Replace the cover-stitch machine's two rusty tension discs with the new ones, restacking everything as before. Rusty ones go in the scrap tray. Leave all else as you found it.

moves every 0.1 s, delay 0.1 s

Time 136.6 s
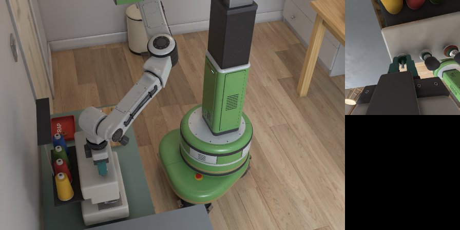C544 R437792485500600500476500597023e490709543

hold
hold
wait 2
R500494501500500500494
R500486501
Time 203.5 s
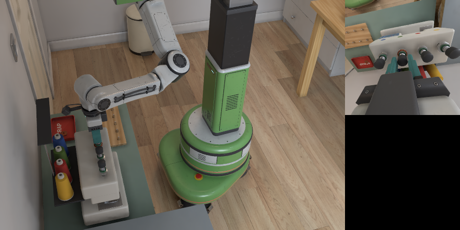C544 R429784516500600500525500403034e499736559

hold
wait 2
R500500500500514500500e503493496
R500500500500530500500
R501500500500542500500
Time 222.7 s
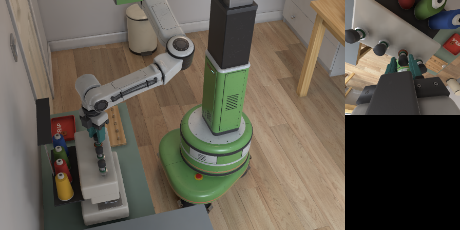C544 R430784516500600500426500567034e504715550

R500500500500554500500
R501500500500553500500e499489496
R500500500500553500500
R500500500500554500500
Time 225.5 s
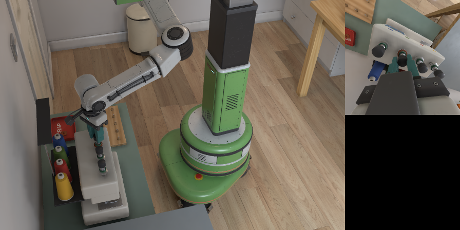C544 R429785516501600500576499435026e502702546

R500500500500470501500
R500500500500458500500
R500500500500451500500
R500499500500447501500e502505502
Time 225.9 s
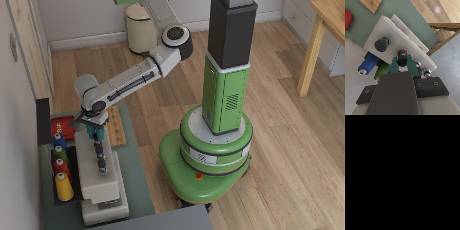C544 R429785516501600500595499468026e502702546

R500499500500446501500
R500499500500446500500
R500499500500446500500e502506502
R500499500500446500500
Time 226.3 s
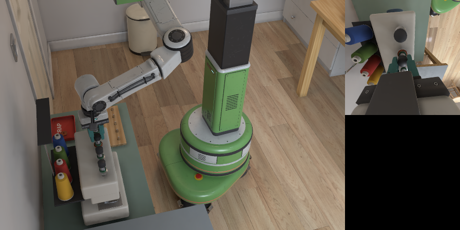C544 R429785516500600500590499544026e503705547

R500499500500446500500
R500499500499446500500e502507503
R500499500499447500500
R500499500500447500500
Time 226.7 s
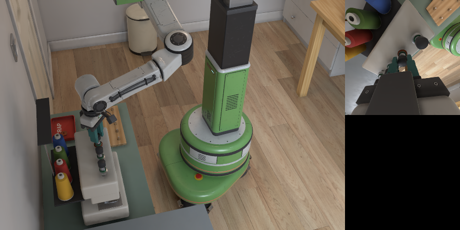C544 R429785516500600500532500595026e503708548

R500498500500446500500e502507503
R500498500499446500500
R500498500500446500500
R500498500500446500500e500509503
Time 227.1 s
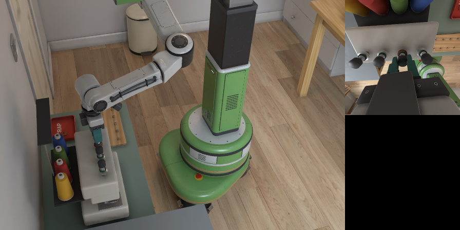C544 R429784516500600500455500589026e504712549

R500498500499446500500
R500498500500446500500
R500498500500446500500e499510503
R500498500500447500500
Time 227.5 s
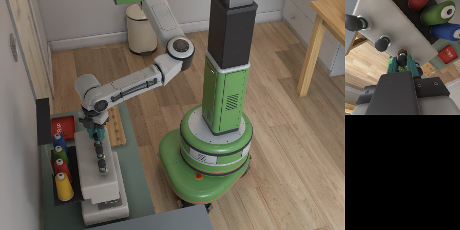C544 R429784516500600500405500531026e504717551

R500497500500447500500
R501497500500446500500e498511504
R501497500500446500500
R501497500500446500500
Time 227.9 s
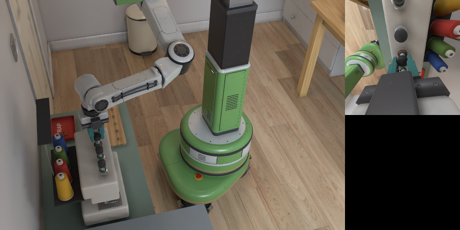C544 R429784516500600500411500454026e503722553

R501497500500446500500e497512505
R501497500500446500500
R501497500500447500500
R501497500500454500500e496510504
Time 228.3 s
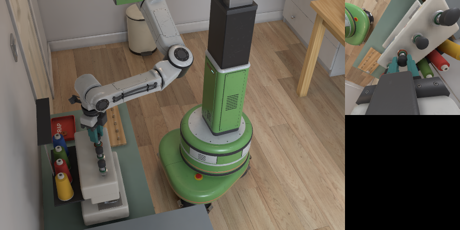C544 R429784516500600500470500405026e502728555

R501497500500463500500
R501497500500479500500
hold
R501497500500499500500
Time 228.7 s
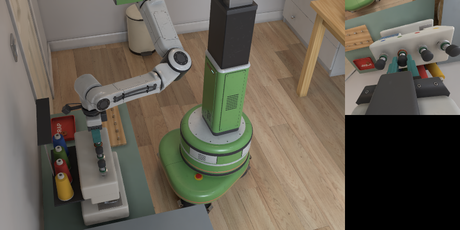C544 R429784516500600500522500403026e501733557

hold
hold
R501497500500501500510
R501497500500501500508
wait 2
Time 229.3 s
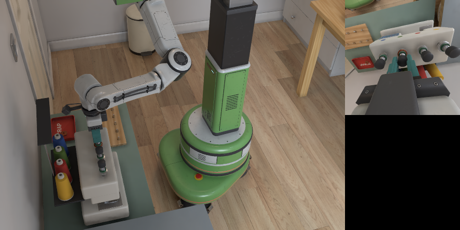C544 R429784516500600500524500403026e501733557

hold
hold
hold
hold
R500500501500514500500
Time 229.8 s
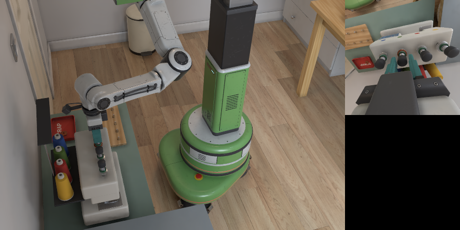C544 R429784516500600500523500403034e501732557

R500500501500530500500
R500499500500542500500e504485493
R500500500500549500500
R500500500500553500500
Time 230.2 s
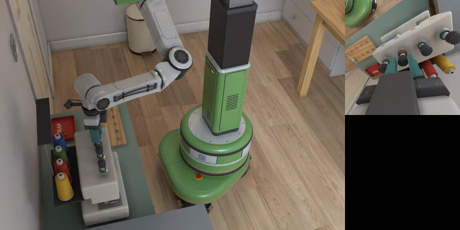C544 R429784516500600500486500401034e502729556

R500500501500554500500e502485493
R500499500500554500500
R500500500500554500500
R500500500500554500500e501485494
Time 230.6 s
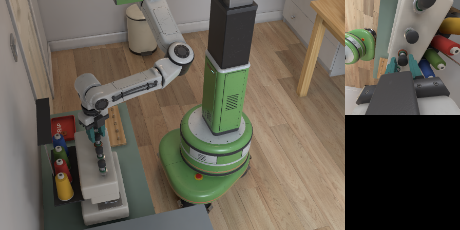C544 R429784516500600500420500440034e503723553

R500500500500553500500
R500499500500553499500
R499500501500554500500e500488495
R500500500500554500500
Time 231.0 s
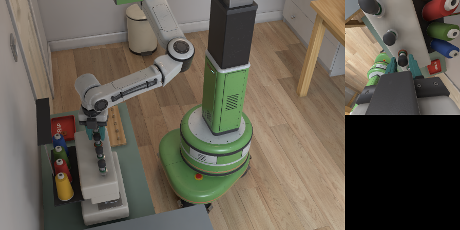C544 R429784516500600500401500514034e504718551

R501500500500554500500
R499499500500554500500e500488496
R500499501500554500500
R500500500500554500500
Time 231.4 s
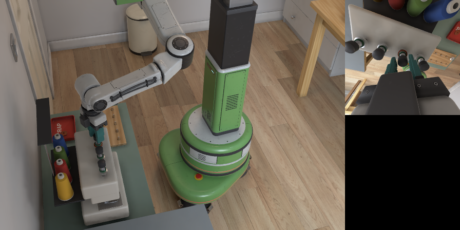C544 R429784516500600500441500581034e504713549

R500500501500554500500e500490497
R500500500500553500500
R500500500500553500500
R500500500500554500500e499491497
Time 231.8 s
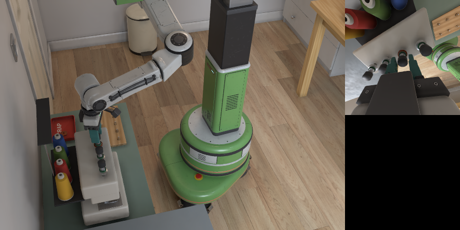C544 R429784516500600500516500599034e504709548

R500500500500554500500
R500500501500554500500
R499499501500554500500e499492498
R500499500500554500500
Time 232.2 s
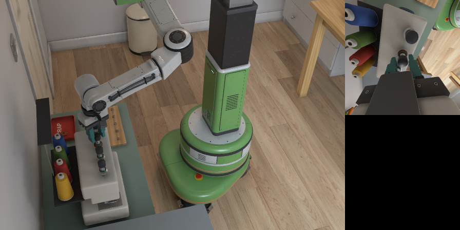C544 R429784516500600500581500558034e503706547

R500500500500554500500
R500500500500553500500e499493498
R500500500500552500500
R500500500500546500500
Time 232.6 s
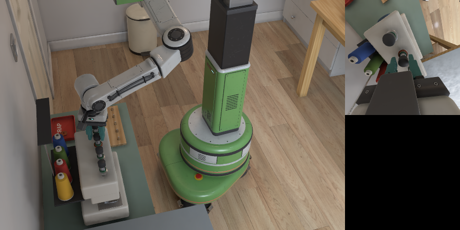C544 R429784516500600500599500483034e502703546

R500500500500537500500
R500499500500522500500
hold
hold
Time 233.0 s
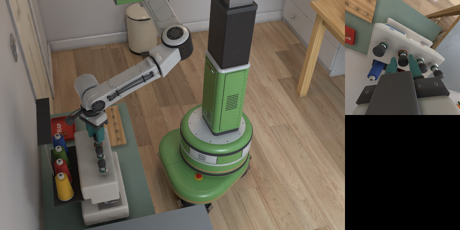C544 R429784516500600500576500435034e502702546

hold
R500500500500500500466
hold
hold
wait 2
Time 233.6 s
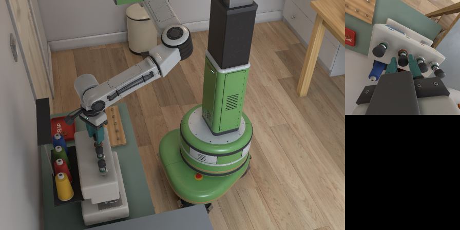C544 R429784516500600500576500434029e502702546

hold
hold
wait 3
R500499501500485501500e501497500
R500499501500469501500
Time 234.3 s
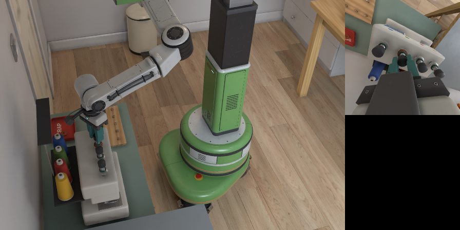C544 R429784516500600500577499436026e502702546

R500499501500457500500
R499499501500450500500
R499499501500446501500e502506502
R499499501500444501500
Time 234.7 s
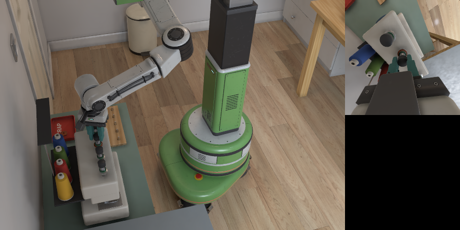C544 R429784516501600500600499496026e502703546

R499499501500444500500
R499499502500445501500e502505502
R499498501500445501500
R499498501500445500500
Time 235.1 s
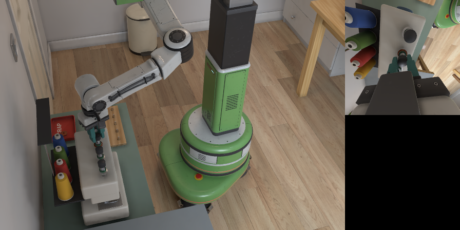C544 R429784516500600500572500570026e503705547

R499498501500445500500
R499498501500445501500e502508503
R499498501500445500500
R499498501500445500500
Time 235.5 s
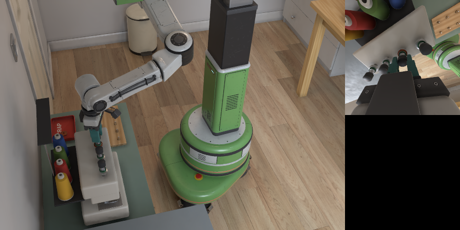C544 R430784516500600500500500600026e504709548

R499498501499445500500e501508503
R499498501499445500500
R499497501499445500500
R499497501499445500500e501510504
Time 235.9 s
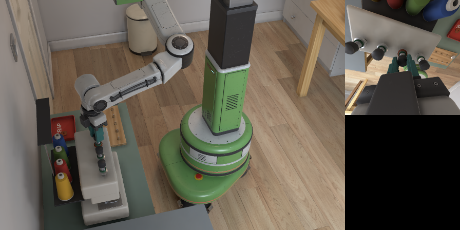C544 R429784516500600500428500569026e504713549

R499497501499445500500
R499497501499445500500e499509503
R499497501500445500500
R499497501500447500500
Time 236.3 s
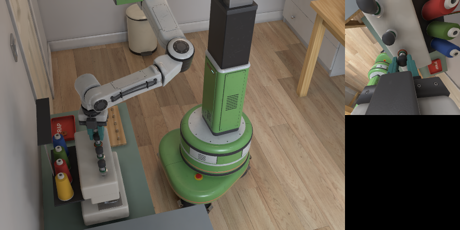C544 R429784516500600500400500496026e504718551

R499499500500453500500e499510504
R500500500500462500500
R500500500500478500500
hold
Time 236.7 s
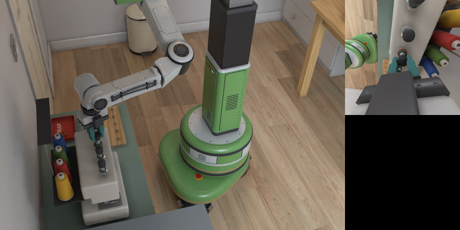C544 R429784516500600500422500438026e503722553

hold
hold
R500496501500502500500
R500491501500504500500
R501484504500506500500
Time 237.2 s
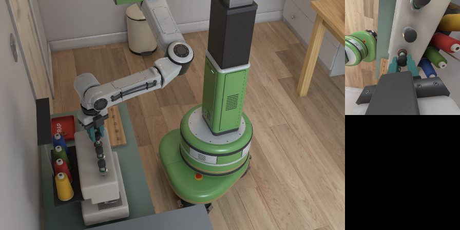C544 R429783516500600500423500437026e503723553

R501481507500508500500
R501484510500508500500
R502490512500508500500
R502495511500509500500
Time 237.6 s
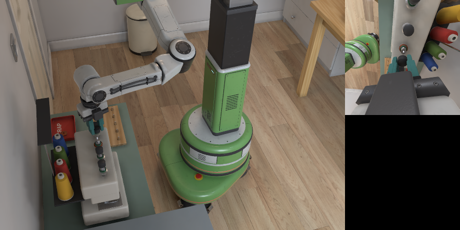C544 R429776519500600500417500445026e505720552

R502498510501510500500e505496501
R502499514501510500500e507496502
R503500520500511500500
R504500528500514500500
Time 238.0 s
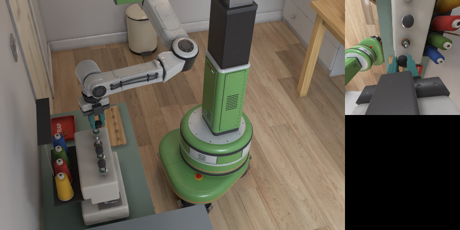C544 R430775524500600500410500457026e507718553

R504500535500517500500
R505500538500518500500
R505502539501518500500e513500508
R505505537501518500500e511499507
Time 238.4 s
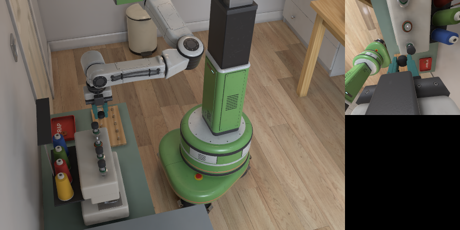C544 R432775538500600499402500479026e513719557

R505509535501518500500
R505513534500518500500
R505516531500518500500
R504517527500517500500
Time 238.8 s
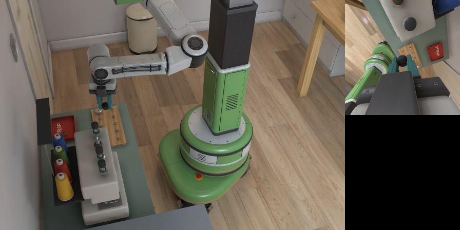C544 R434779553500600500400500506026e517720560

R503518523501515500500
R502515517500511500500
R502512512500508500500
R502512510500508499500
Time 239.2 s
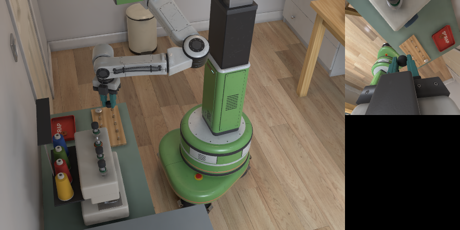C544 R436786563500600500404500528026e519722563

R501514512500509500500
R502521515500512500500
R503527518500515500500
R502531518500517500500
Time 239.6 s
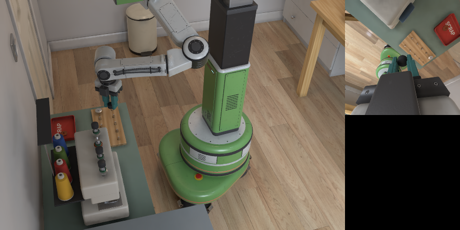C544 R437793568500600500409500541026e519724564

R502533517500518500500
R502534514500519500500
R502534511500519500500
R502534509500518500500
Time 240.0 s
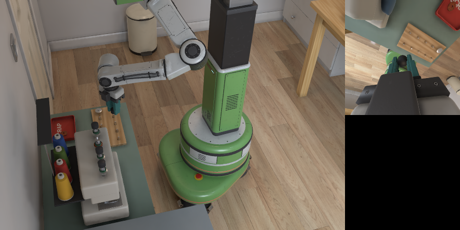C544 R438808575500600500423500564026e517727564

R501535507500518500500
R501536504500518500500
R501537502500518500500
R500538501500518500500
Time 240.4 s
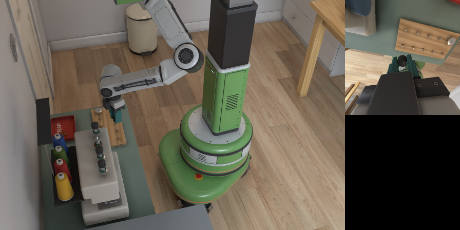C544 R438823578500600500443500582026e512730563

R500537501500518500500
R500534500500516500500
R500529499500514500500
R500520500500510500500
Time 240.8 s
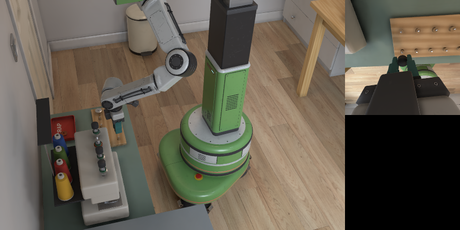C544 R438839578500600500466500594026e505734561

R500512500500506500500
R500505500
hold
R500500500500500500500
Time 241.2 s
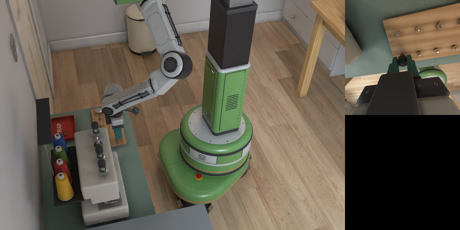C544 R438845578500600500476500597026e502736560

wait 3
R501501500
R501503500
R501506500
R501507501
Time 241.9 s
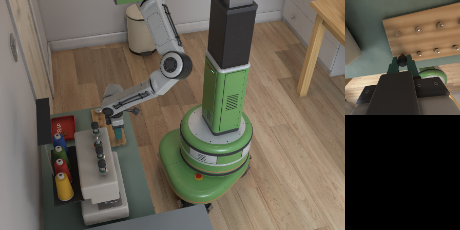C544 R439846578500600500476500597026e502736560

R500507501
R500506500
R500503500
hold
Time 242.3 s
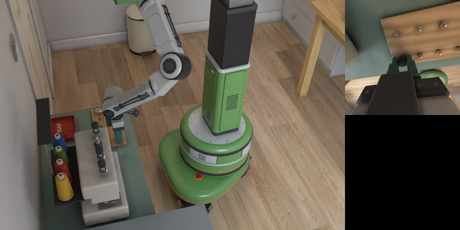C544 R439849578500600500476500597026e501738561

hold
hold
R500500500500500500510
hold
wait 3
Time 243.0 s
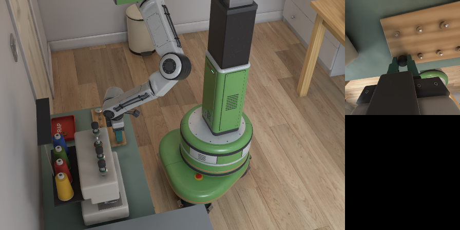C544 R439849578500600500476500597026e501738561

hold
hold
hold
R500494500500500500492
R500486500
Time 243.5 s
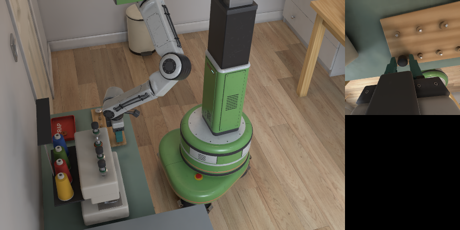C544 R439849578500600500476500597036e501738561

R500474499
R500462499
R500452497
R500447495
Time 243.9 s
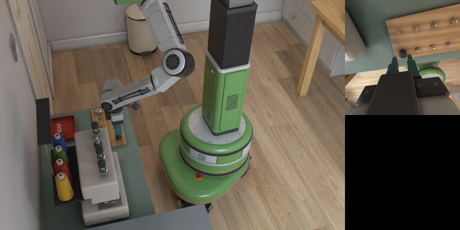C544 R439836578500600500476500597028e504732559

R499445493
R499445491
R498445489
R498445488
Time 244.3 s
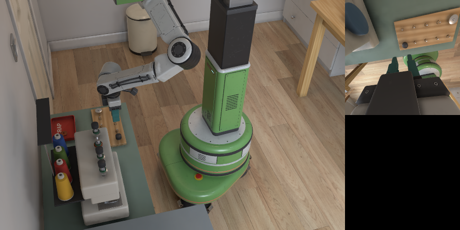C544 R438813574500600500476500597028e508718554

R498445486
R498446484
R497449477e504459495
R495454470e503460496
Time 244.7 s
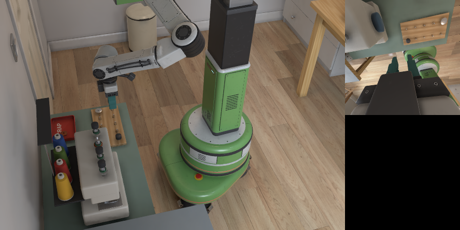C544 R437790568500600500476500597028e511702550

R494461461
R493469454
R492479449
R492488446
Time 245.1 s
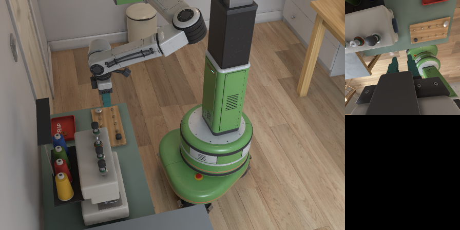C544 R435774551500600500476500597028e512688549

R492494444
R493498445e486500492
R493500450
R494503456
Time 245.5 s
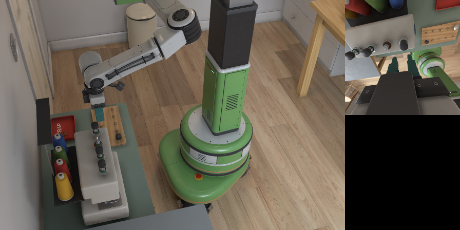C544 R431772528500600500476500597028e508687547

R496510469
R498517482
R499519492
R500515498
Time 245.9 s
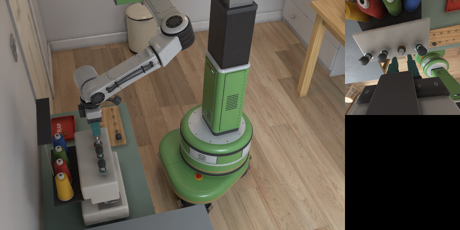C544 R430777516500600500476500597028e502691545

R500508500
hold
hold
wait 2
R500504500
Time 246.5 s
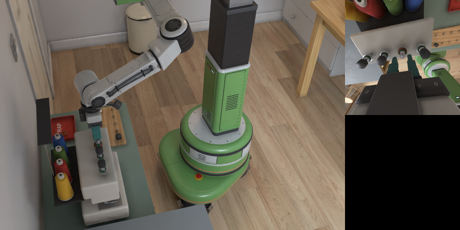C544 R430780516500600500476500597028e502694544

R499509500e497503499
R499516500e496507499
R500521501e497511500
R501519501
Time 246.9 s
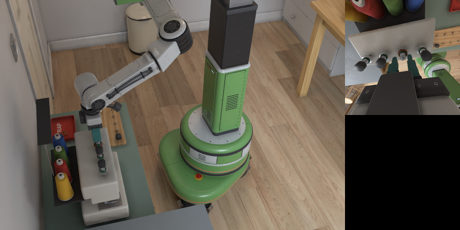C544 R429784516500600500476500597028e501695544

R500512500
R500505500
hold
hold
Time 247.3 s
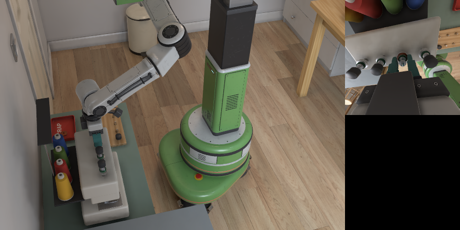C544 R429790516500600500476500597028e500699544

R500500500500500500494
hold
R500500500500500500494
hold
R500500501500500500494
hold
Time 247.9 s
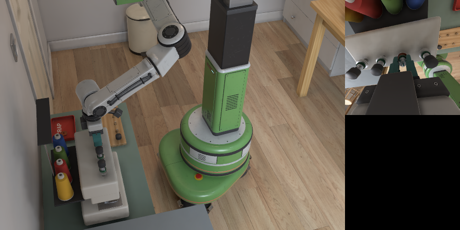C544 R429790516500600500476500597022e500699544

R500499500500500500494
hold
R500500500500500500494
hold
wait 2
